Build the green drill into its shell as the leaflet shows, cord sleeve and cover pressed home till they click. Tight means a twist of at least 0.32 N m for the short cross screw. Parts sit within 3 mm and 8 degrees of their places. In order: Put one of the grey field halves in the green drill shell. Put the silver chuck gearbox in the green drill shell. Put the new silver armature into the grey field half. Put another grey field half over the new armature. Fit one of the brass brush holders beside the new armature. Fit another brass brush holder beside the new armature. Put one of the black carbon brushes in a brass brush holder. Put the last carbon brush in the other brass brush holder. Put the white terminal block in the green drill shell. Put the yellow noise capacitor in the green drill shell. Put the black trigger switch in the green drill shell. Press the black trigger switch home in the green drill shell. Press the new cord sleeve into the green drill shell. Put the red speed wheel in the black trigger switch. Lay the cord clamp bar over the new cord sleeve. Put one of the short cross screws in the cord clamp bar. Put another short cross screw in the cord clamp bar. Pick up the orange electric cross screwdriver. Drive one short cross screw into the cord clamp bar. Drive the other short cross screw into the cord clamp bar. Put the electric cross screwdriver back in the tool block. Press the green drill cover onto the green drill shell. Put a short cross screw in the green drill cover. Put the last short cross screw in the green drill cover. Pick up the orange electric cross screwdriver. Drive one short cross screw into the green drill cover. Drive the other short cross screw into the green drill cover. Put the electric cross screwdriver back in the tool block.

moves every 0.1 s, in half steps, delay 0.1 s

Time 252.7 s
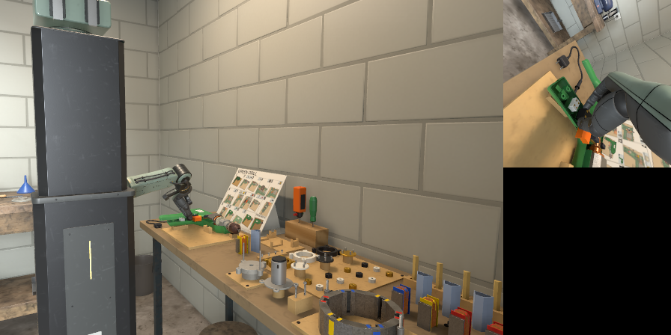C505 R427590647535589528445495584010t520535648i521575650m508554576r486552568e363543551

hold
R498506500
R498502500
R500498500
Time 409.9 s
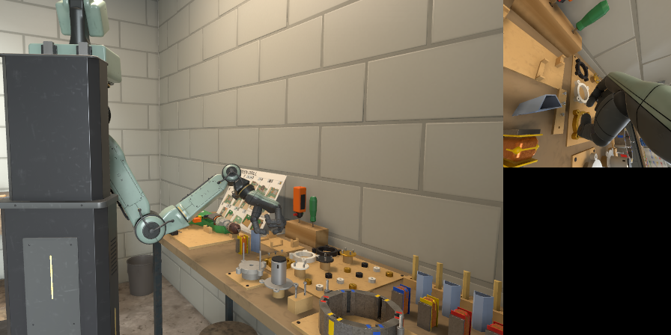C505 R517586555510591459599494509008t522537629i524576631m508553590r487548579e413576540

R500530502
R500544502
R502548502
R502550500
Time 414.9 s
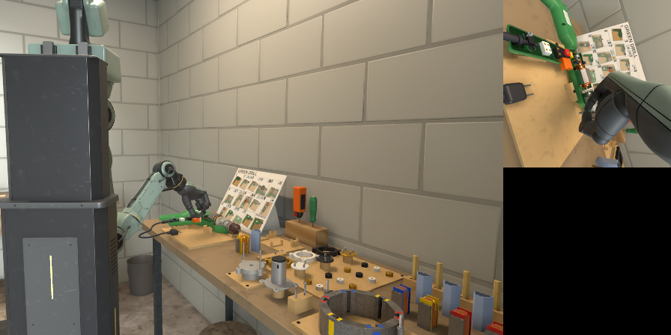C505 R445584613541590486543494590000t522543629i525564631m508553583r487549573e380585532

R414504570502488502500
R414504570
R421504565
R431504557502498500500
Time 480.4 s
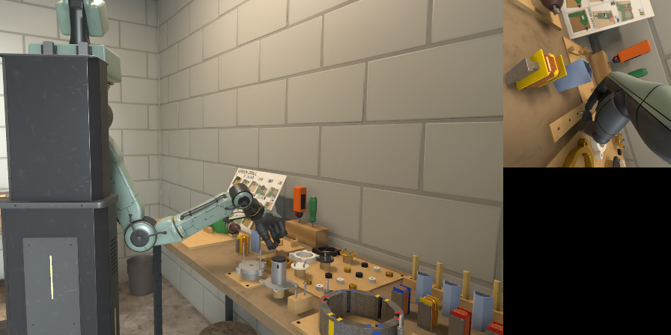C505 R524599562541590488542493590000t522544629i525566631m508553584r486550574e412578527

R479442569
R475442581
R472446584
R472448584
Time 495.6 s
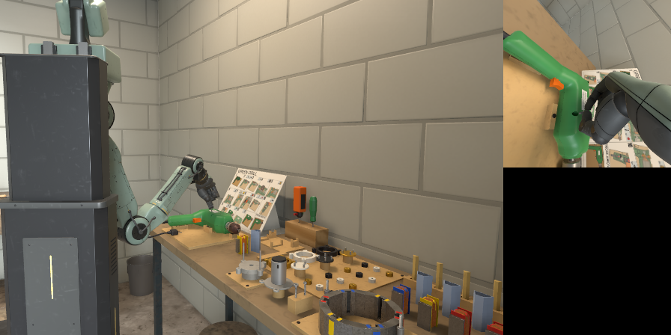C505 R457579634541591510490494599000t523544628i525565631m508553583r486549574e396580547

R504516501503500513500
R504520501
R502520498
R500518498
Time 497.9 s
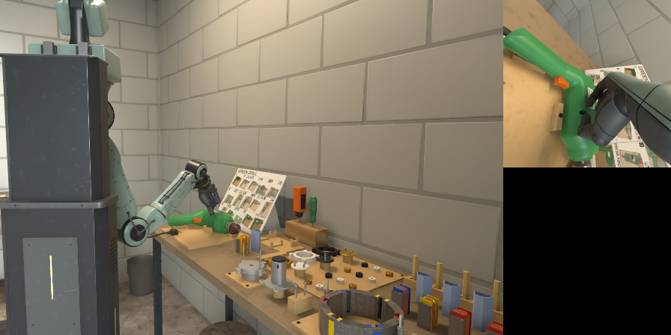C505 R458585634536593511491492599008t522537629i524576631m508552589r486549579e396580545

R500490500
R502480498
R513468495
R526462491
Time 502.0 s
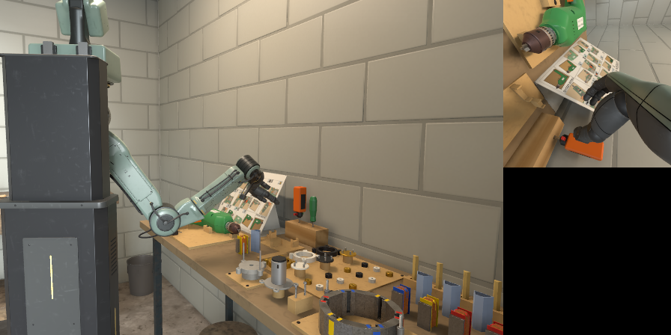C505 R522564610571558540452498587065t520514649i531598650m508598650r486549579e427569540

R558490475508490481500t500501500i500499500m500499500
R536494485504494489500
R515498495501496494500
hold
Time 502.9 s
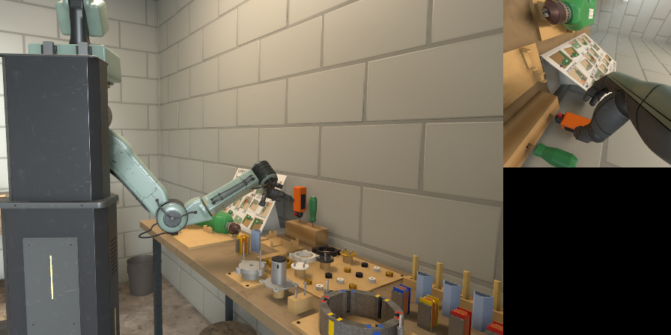C505 R534562606574547549445500583063t519515649i531597650m508597650r486549579e434565536

R509502506
R521504515
R532506523502498500500
R539508527
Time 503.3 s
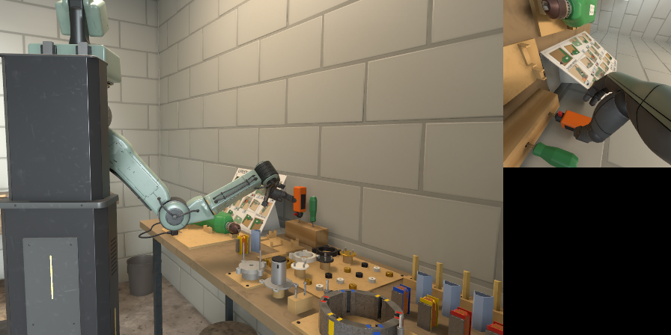C505 R537562608573547549445500583063t519515649i531597650m508597650r486549579e436563537

R538506524
R532504521
R527504520
R525504517
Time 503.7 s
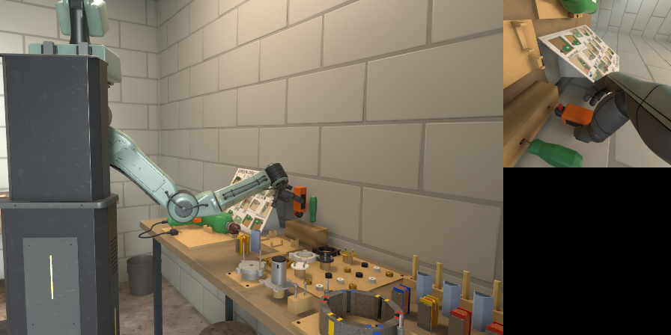C505 R545564614573547550444499583063t519515649i531597650m508597650r486549579e442557540

R523504515
R518504512
R509500508
R502500502
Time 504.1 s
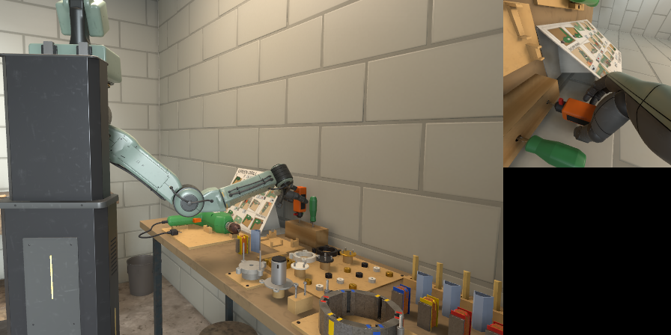C505 R550565617573547550444499583063t519515649i531597650m508597650r486549579e446553542

hold
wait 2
Rt500503500i500497500m500497500
Rt500505500i500495500m500495500
Ri500495500m500495500
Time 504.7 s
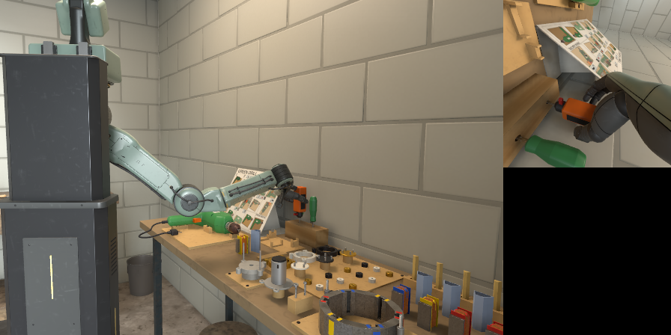C505 R550565617573547550444500583060t520516649i531595650m508595650r486549579e446553542

Rt500504500i500495500m500495500
Rt500504500i500495500m500495500
Rt500504500i500495500m500495500
Rt500504500i500495500m500495500
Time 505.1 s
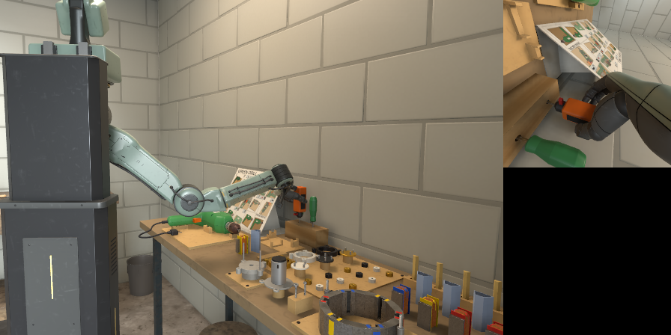C505 R550565617573547550444500583048t520522649i531589650m508589650r486549579e446553542

Rt500504500i500495500m500495500
Rt500505500i500495500m500495500
Rt500505500i500495500m500499500
Rt500507498i500497499m500497499
Rt501521495i499491498m499491497r500500497
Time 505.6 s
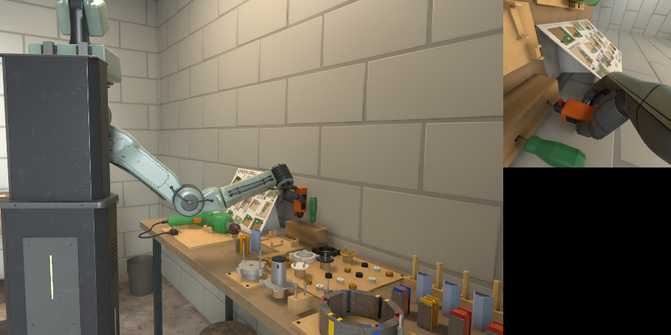C505 R550565617573547550444500583039t520525649i531583650m508584650r486549579e446553542

Rt503534489i498484495m499484494
Rt503536488i498482495m499483493r500500496
Rt503537488i498480494m499481493r500500497
Rr500500497
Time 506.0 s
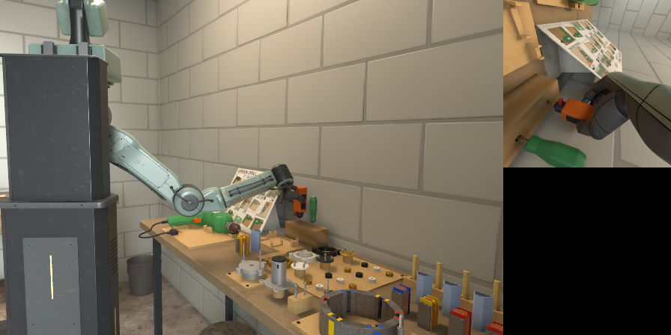C505 R550565617573547550444499583036t520528648i531583650m508583649r486549576e446553542

Rr500501497
Rr500501497
hold
R500490500r500501497
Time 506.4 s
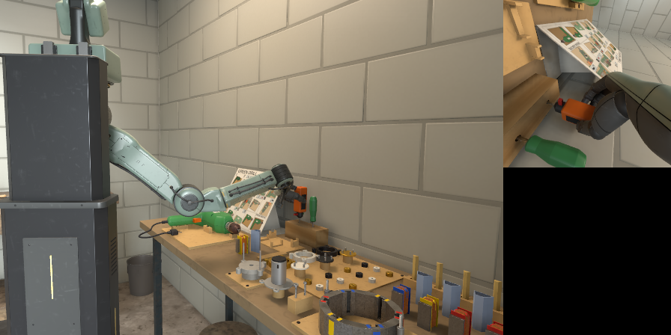C505 R550565617573547550444499583036t520528648i531582650m508583649r486550572e446553542

R500476500
R500450500r500501497
R496420499
R484406501500498500500
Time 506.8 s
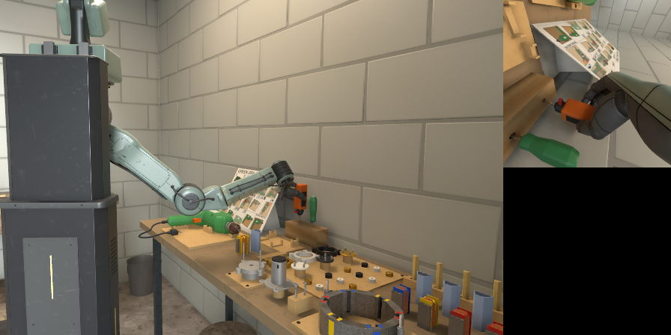C505 R550560617573547550444499583036t520528648i531582650m508583649r486551569e447551542

R460412504500496500500
R435428509500494500500
R416452513500494500500
R403468514500494500500
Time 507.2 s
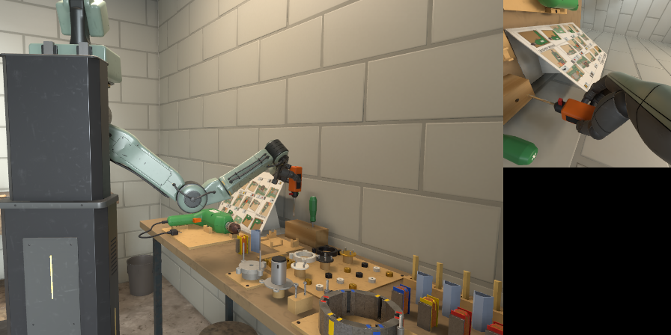C505 R542541618572547551442500581036t520528649i531582650m508583649r486551568e448551544

R401474514500492500500
R401476516502490500500
R399482516502492500500
R399486516500492500500
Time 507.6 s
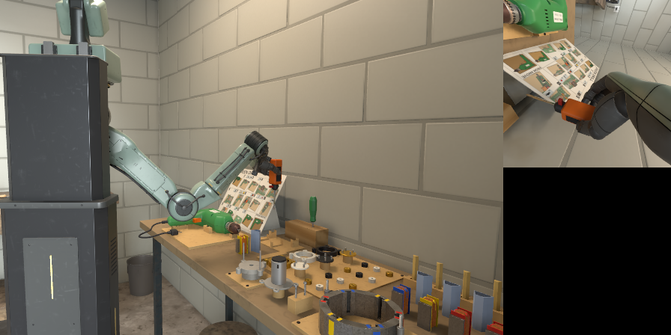C505 R520535621569547555438500578036t520528649i531582650m508583649r486551568e439558545

R397492515500492500500
R397498515500490500500
R397502513500490500500
R399508516500492500500
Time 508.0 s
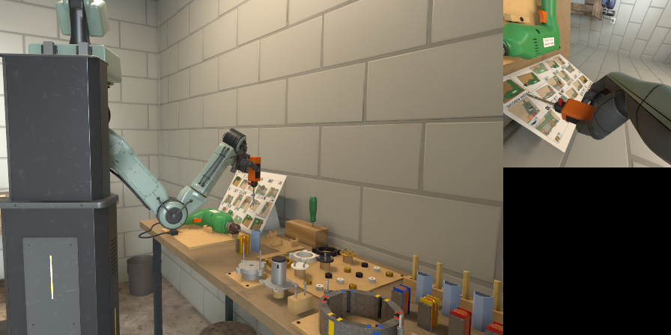C505 R498533625566547559434500575036t520528649i531582650m508583649r486551568e430566546

R399514516502492500500
R399518516502490502500
R399520514500490500500
R403520514500492500500
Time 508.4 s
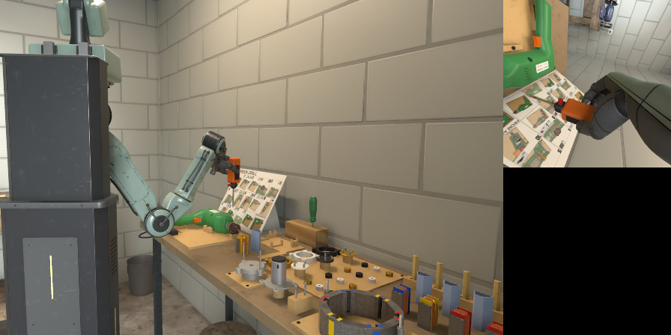C505 R475536628562547563429500571036t520528649i531582650m508583649r486551568e417573546

R409518514500492500500
R430518510
R462520504500496502500
R485516501
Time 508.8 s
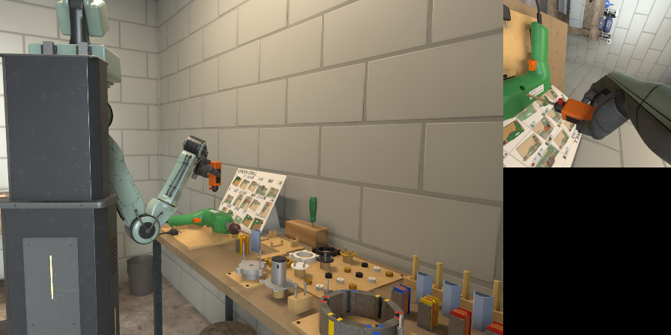C505 R456540631560547565426500567036t520528649i531582650m508583649r486551568e405578544

R498508500
hold
hold
hold
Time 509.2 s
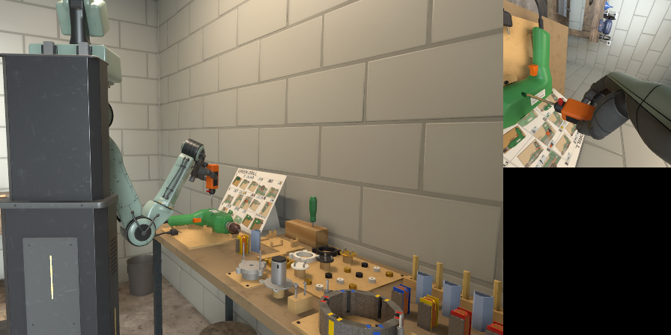C505 R454543631559547566425500566036t520528649i531582650m508583649r486551568e403579543

hold
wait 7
R502498502
R503498505
R503500505
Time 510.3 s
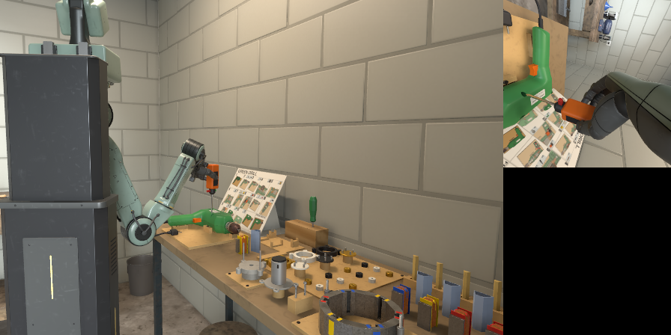C505 R454543632558547566425500566036t520528649i531582650m508583649r486551568e403579544

hold
hold
hold
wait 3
R498508498
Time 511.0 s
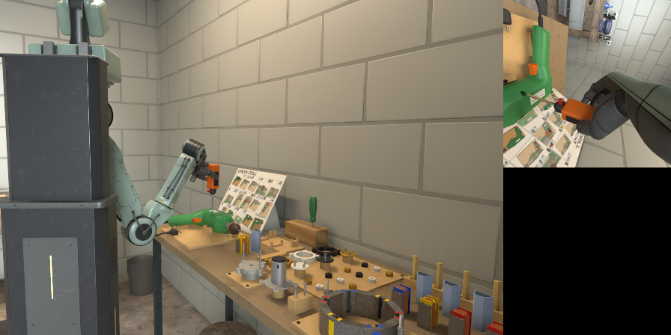C505 R455543632558547566425500566036t520528649i531582650m508583649r486551568e403579544

R498518498
R500518498
R500514500
R500512500
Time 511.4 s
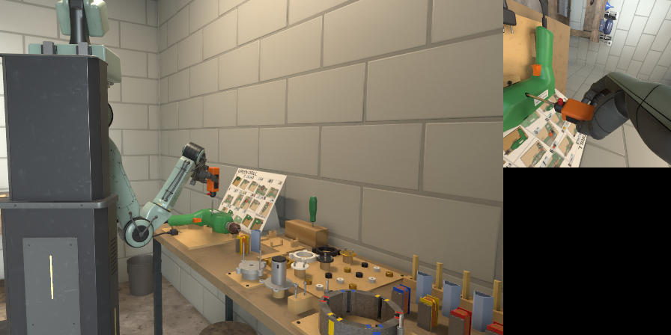C505 R455546632558547566425500566036t520528649i531582650m508583649r486551568e401580542

R498508500
R498504498
hold
hold
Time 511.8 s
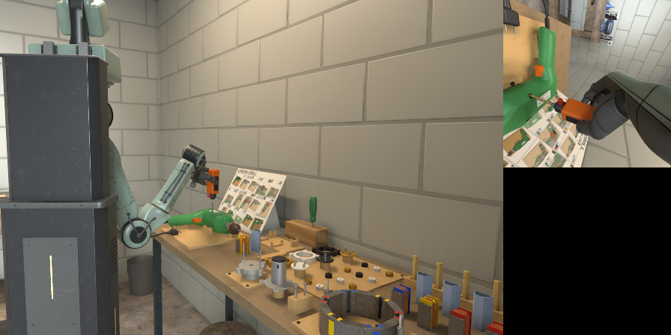C505 R455548632558547566425500566036t520528649i531582650m508583649r486551568e400580541

hold
R500502500
R500506500
R498508500
R498506500
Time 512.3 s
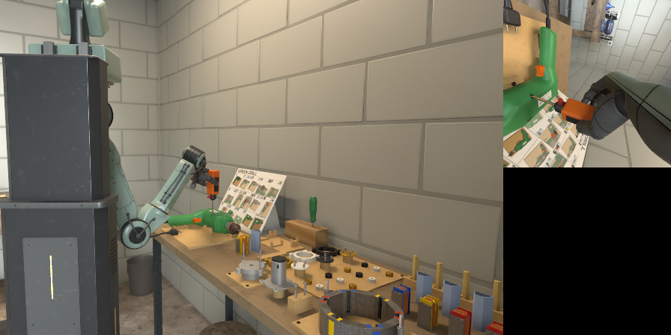C505 R455549632558547566425500566036t520528649i531582650m508583649r486551568e399580541

hold
hold
hold
R500504500
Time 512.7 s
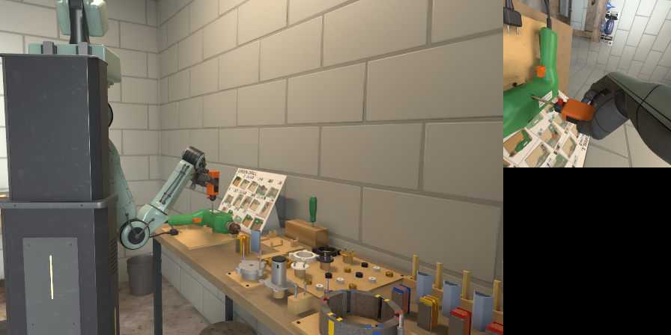C505 R455550632559547566425500566036t519528648i531582650m508583649r486551568e398581540

R500508500
R500512500
R500516500500500500500
R502520500t506537487i497481494m500482493r500501499
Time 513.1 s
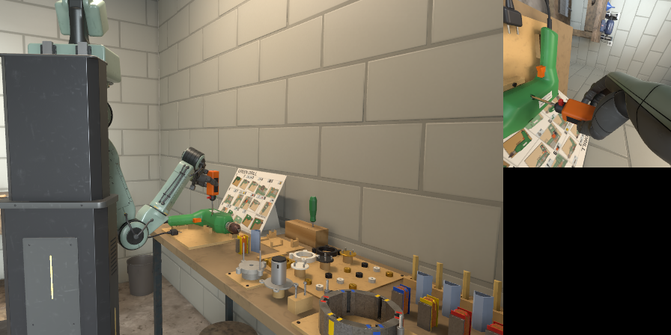C505 R454550632559546567425499566036t518528648i531582649m507583649r486551568e398581540

R504520501
hold
R504518501
hold
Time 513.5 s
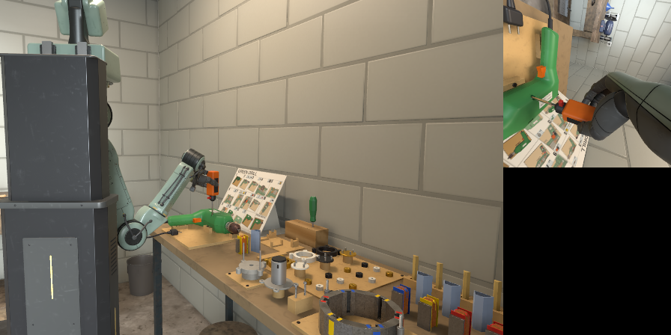C505 R454551632558545567425499566036t516527648i529581649m508582649r486552567e397581539

Rt509539487i499484496m500484495
hold
hold
hold
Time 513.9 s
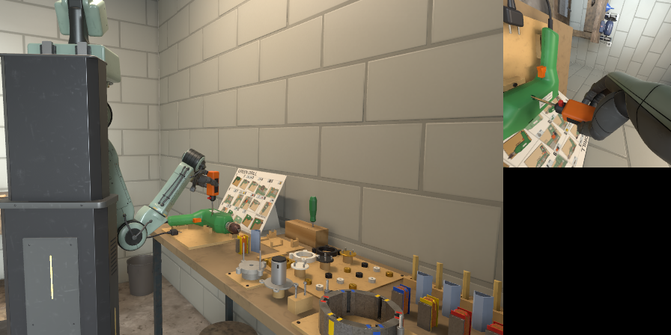C505 R454551632558546567425499566036t517526649i530580649m508581648r486552567e397581539

hold
hold
hold
Rt510540487i498484496
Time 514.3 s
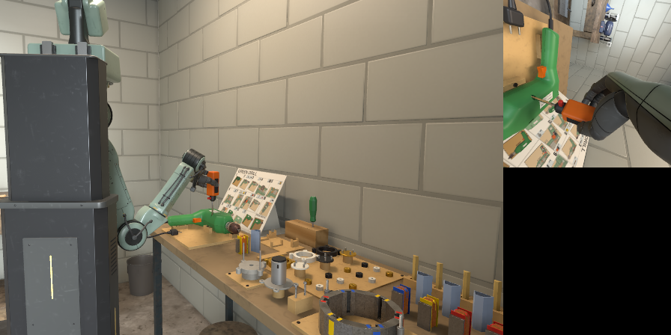C505 R454551632558546568424499566036t517526649i530580649m508581648r486552567e397581539

hold
hold
hold
hold
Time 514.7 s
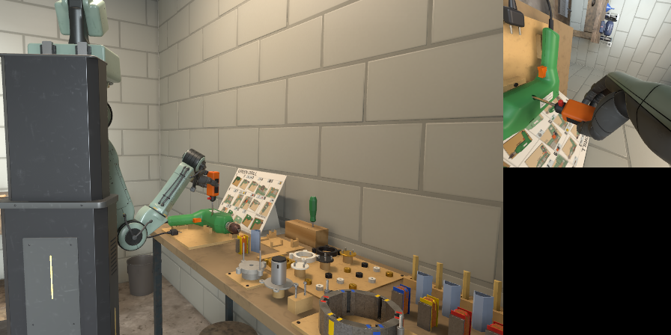C505 R454551632558546567425499566036t517526649i530580649m508581648r486552567e397581539

hold
hold
hold
hold
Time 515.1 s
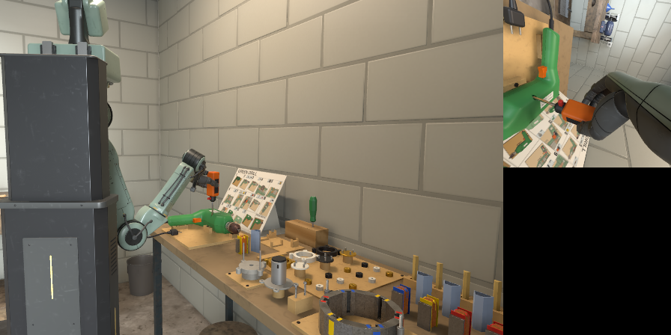C505 R454551632558546567425499566036t518526649i530580649m508581648r486552567e397581539

hold
hold
hold
hold
